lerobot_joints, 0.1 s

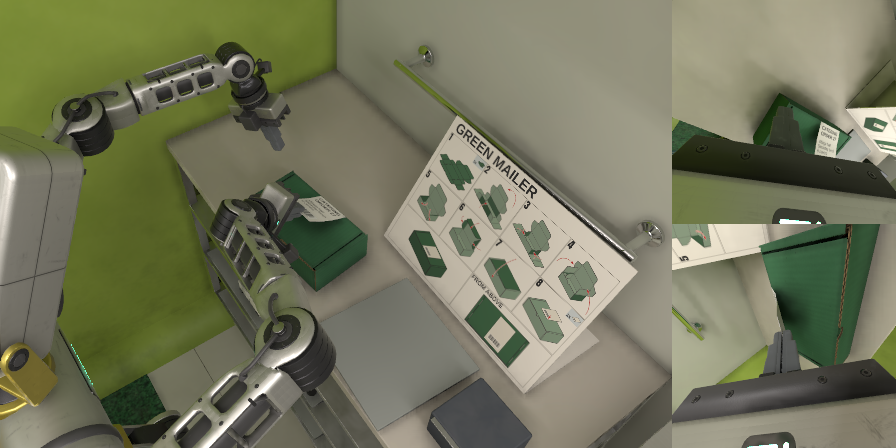R joints 103 -4 -106 80 -127 58 3, 556 147 139, 73 27 -63, -64 -5 -76, 0. L joints 102 37 -105 46 113 -77 32, 629 322 136, 22 -22 -95, 40 -87 29, 0. Torso joints 303. Base. Camera 164 -502 1036, 38 50 -78, 80 -60 0
{"right_j1.pos": 102.7, "right_j2.pos": -4.0, "right_j3.pos": -106.1, "right_j4.pos": 80.4, "right_j5.pos": -126.8, "right_j6.pos": 58.3, "right_j7.pos": 2.6, "right_grip.pos": 0, "left_j1.pos": 102.0, "left_j2.pos": 37.3, "left_j3.pos": -104.7, "left_j4.pos": 46.2, "left_j5.pos": 113.0, "left_j6.pos": -76.7, "left_j7.pos": 32.4, "left_grip.pos": 0, "t1.pos": 303.0, "forward.pos": 0.0, "left.pos": 0.0, "turn_left.pos": 0.0}

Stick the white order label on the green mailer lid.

{"right_j1.pos": 101.0, "right_j2.pos": -4.1, "right_j3.pos": -107.5, "right_j4.pos": 82.7, "right_j5.pos": -129.9, "right_j6.pos": 58.9, "right_j7.pos": 6.1, "right_grip.pos": 0, "left_j1.pos": 102.0, "left_j2.pos": 37.3, "left_j3.pos": -104.7, "left_j4.pos": 46.2, "left_j5.pos": 112.9, "left_j6.pos": -76.7, "left_j7.pos": 32.4, "left_grip.pos": 0, "t1.pos": 303.0, "forward.pos": 0.1, "left.pos": 0.0, "turn_left.pos": 0.0}
